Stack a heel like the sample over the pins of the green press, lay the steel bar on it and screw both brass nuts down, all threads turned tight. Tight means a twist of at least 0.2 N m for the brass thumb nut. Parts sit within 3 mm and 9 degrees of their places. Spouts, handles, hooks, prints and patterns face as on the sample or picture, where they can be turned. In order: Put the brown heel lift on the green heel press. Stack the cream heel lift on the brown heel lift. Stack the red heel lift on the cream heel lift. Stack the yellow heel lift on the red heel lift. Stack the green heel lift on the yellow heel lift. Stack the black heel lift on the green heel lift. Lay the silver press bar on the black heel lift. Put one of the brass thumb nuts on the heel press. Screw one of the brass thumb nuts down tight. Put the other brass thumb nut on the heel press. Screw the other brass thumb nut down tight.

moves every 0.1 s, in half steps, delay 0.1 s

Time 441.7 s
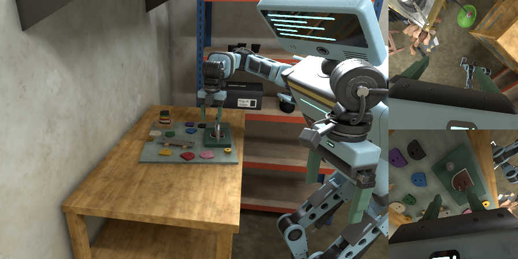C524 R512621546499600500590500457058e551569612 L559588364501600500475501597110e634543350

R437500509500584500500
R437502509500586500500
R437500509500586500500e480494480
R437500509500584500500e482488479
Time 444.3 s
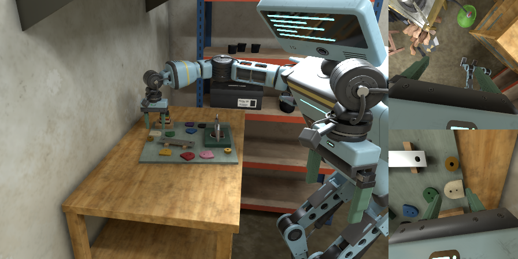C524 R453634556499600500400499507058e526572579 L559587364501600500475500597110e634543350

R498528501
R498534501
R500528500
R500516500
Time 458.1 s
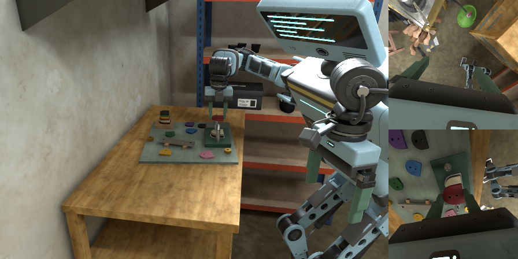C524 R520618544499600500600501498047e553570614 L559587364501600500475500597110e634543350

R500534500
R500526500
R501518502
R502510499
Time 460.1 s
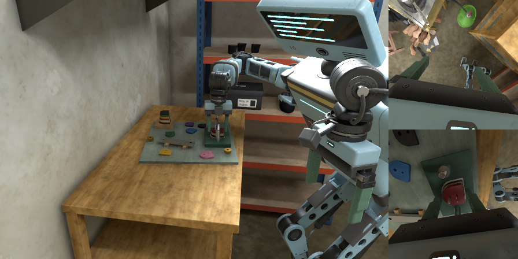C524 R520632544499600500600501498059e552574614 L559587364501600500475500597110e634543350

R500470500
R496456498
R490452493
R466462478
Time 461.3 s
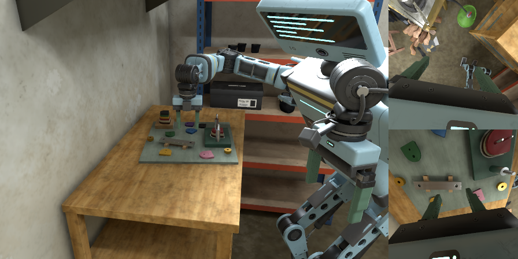C524 R489621525501600500600499494059e530567587 L559587364501600500475501597110e634543350

R416542448500504500500
R440548463
R468552481500502503500
R488540494
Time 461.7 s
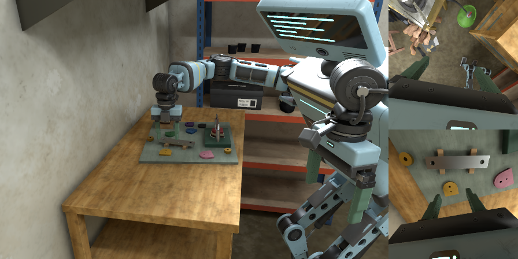C524 R469628513501600500600499491059e522570568 L559588364501600500475501597110e634543350

R496524498
R499512498
R500504500
hold
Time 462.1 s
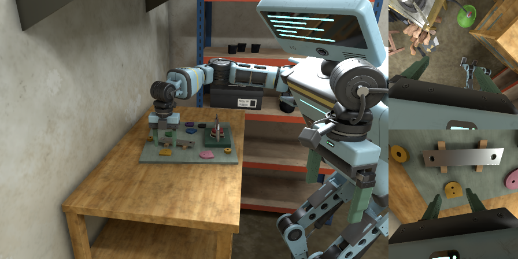C524 R467634512500600499600500490059e522573566 L559587364501600500475501597110e634543350

hold
hold
R500514500
R501528502
R501534502
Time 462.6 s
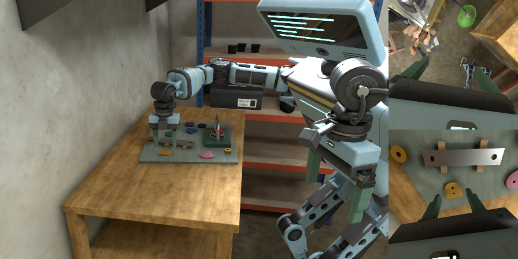C524 R467635512499600499600501490059e522574567 L559587364501600500475500597110e634543350

R500530500
R500518500
R500506500
hold
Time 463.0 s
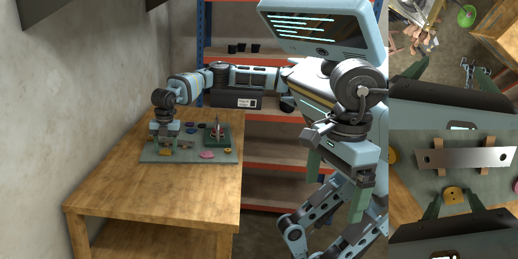C524 R467640512500600500600500490059e521577567 L559587364501600500475500597110e634543350

R500500500500500500477
hold
hold
hold
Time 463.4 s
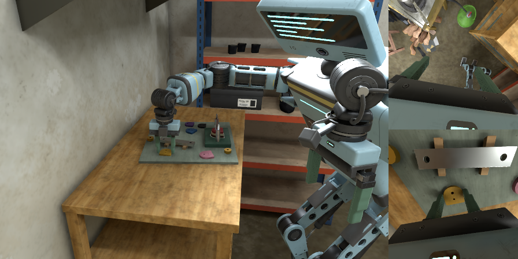C524 R467641512500600500600500490045e521577567 L559587364501600500475500597110e634543350

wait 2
R500484500
R500464500
R502434503500496500500
R509410506500490500500
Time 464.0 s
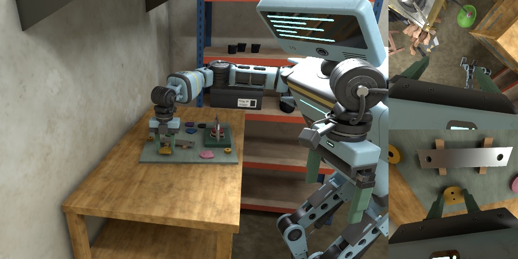C524 R467637512499600500600500490045e522575567 L559587364501600500475500597110e634543350

R524398515500478500500e513446525 Le500500500
R539404526502464499500
R557430537502448499500
R571456545500438500500
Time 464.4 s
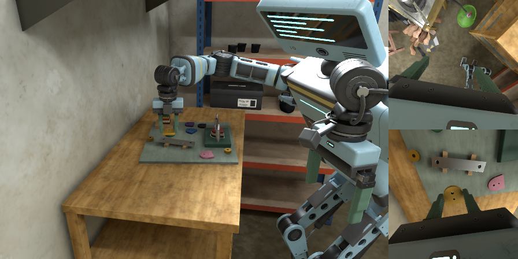C524 R472617515499600500600501506045e524565572 L559588364501600500475500597110e634543350

R576480548499432498500
R579494549500430497500
R579502549502428499500
R579500549502428499500e542504566
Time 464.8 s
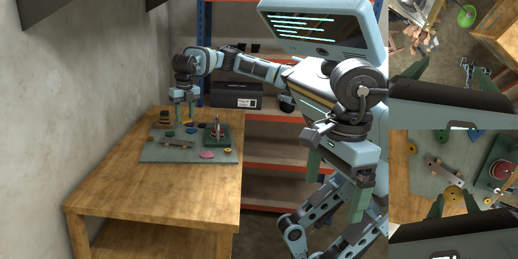C524 R486611524499600499588501547045e532564588 L559587364501600500475500597110e634543350

R580502550500428497500
R581502549500428497500
R579504549499428498500
R575508547500432500500
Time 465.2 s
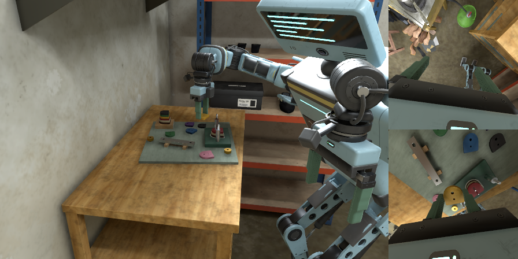C524 R505611535499600500546501589045e541566603 L559587364501600500475500597110e634543350

R561514539502444499500
R546518528502458499500
R525520514500478497500
R509518506499492498500
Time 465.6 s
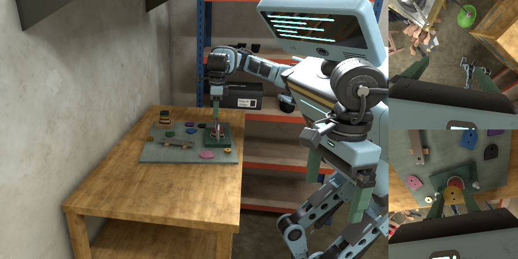C524 R519614543499600500506500600045e551570613 L559587364501600500475500597110e634543350

R501512502
hold
hold
hold
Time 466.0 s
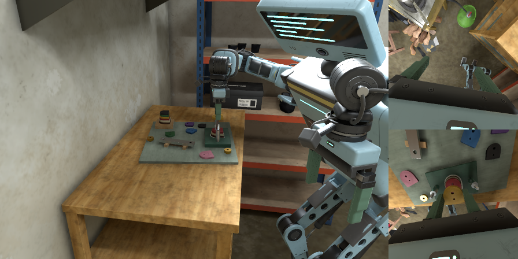C524 R520617544500600499502501600045e552572614 L559587364501600500475500597110e634543350

hold
R500514500
R500528500e502498499
R500534500501502502500e501502502
R500532500
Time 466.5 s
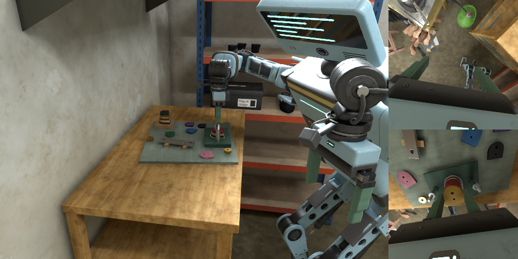C524 R520620544500600500503500600045e552572614 L559587364501600500475501597110e634543350

R500528500
R500518500
R500508500
hold
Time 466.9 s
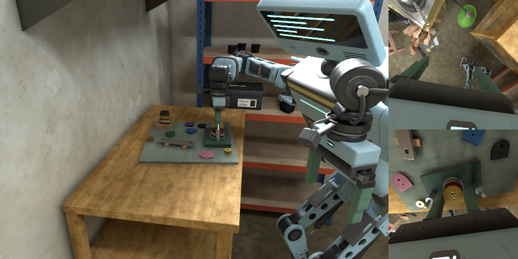C524 R520625544499600500503500600045e552573614 L559587364501600500475501597110e634543350

R500500500
hold
R500502500
R500510500
R500520500
R500522500
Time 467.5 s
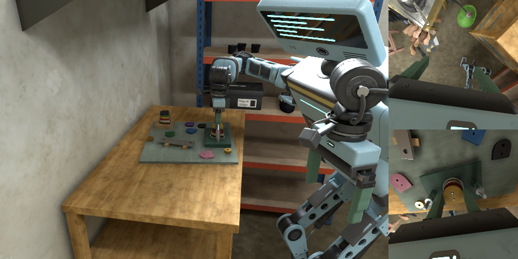C524 R520627544499600500503500600045e552574614 L559587364501600500475500597110e634543350

R500518500
hold
R500504500500500500510
R500504500500500500509
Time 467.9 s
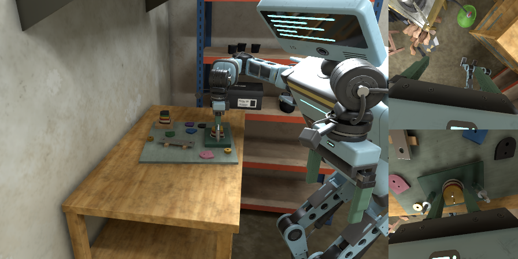C524 R520630544499600500503500600046e552575614 L559587364501600500475500597110e634543350

R500500500
R500498500
hold
hold
R500486500
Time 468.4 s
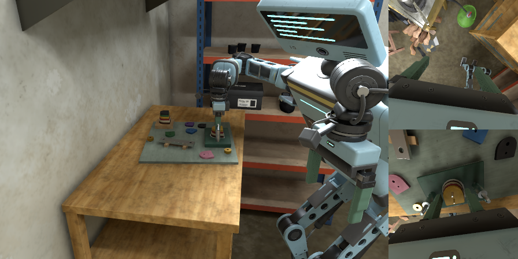C524 R520630544499600500503500600054e552575614 L559587364501600500475500597110e634543350

R498470501
R493462500
R480462503500498500503
R450472510502496499500
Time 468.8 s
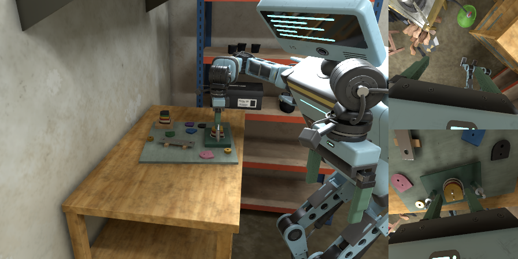C524 R519625544499600500503500600054e552574614 L559587364501600500475500597110e634543350

R419484515500496500500
R397496519500494500500e474490475
R386500520500492500500
R381502521500492500500
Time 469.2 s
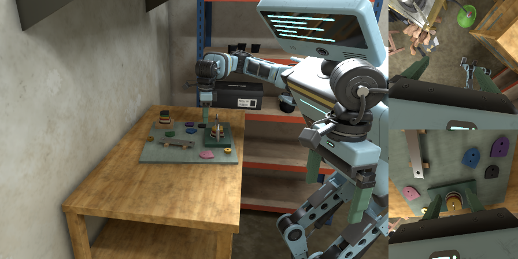C524 R504621547500600500500500600057e548572610 L559588364501600500475501597110e634543350

R382508523501492502500
R387522522501492502500
R397538519501492502500
R428550514e469514461
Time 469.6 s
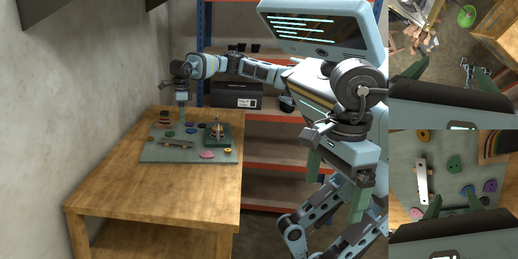C524 R479623552500600500494500600057e539572601 L559587364501600500475501597110e634543350

R459552508e483510478
R482540503500498503500e494510492
R496526501
R500512500
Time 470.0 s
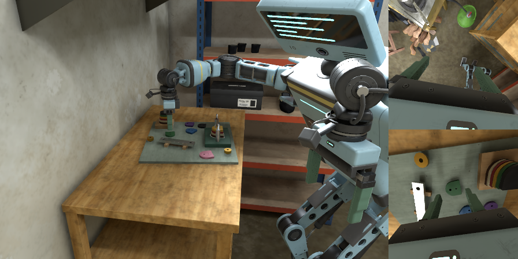C524 R469632554500600500492500600057e534575595 L559587364501600500475501597110e634543350

hold
hold
hold
hold
R500514500
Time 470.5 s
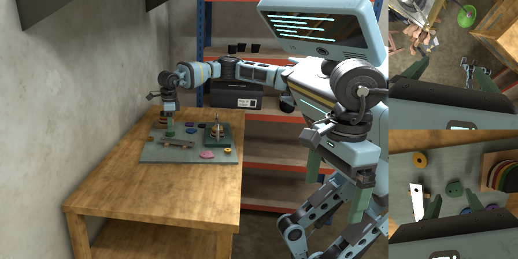C524 R469634554499600500491500600057e534575595 L559588364501600500475500597110e634543350

R500528500
R500534500
R500528500
R502518499
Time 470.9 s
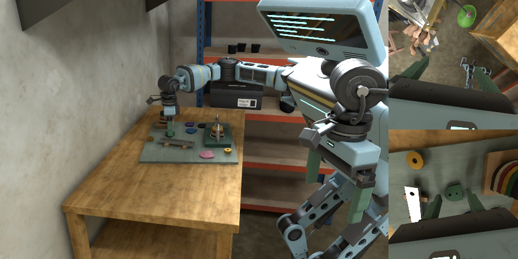C524 R468639554499600500491500600057e534577595 L559587364501600500475500597110e634543350

hold
R500500500
R500500500500500500477
hold
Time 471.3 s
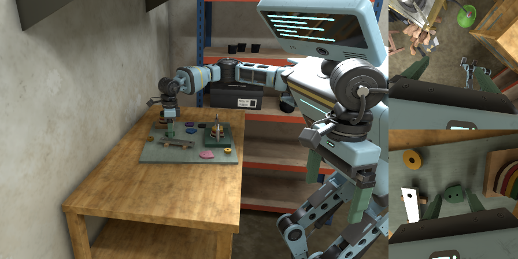C524 R469641554499600500491500600057e534578595 L559587364501600500475500597110e634543350

hold
hold
hold
hold
R500486500
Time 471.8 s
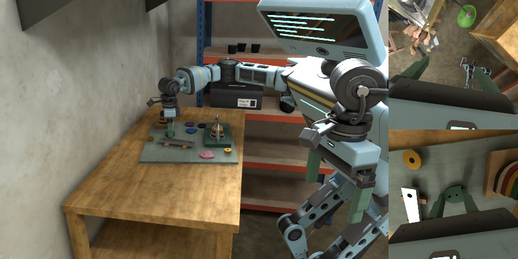C524 R469641554499600500491500600041e534578595 L559587364501600500475500597110e634543350

R500468500500502500504
R502438499500504500500
R507414500500508500500
R522402496500520500500
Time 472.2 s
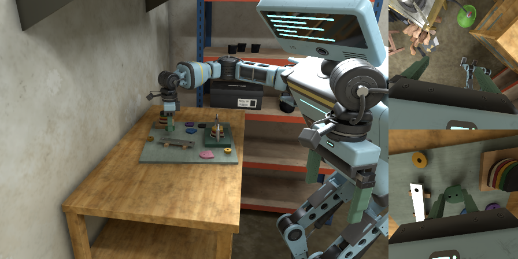C524 R469631554499600500493500600041e534576595 L559587364501600500475501597110e634543350

R538404494499536498500
R556424491500552497500e521468522
R568450487500564497500e526478528
R576476486500572500500e529488533
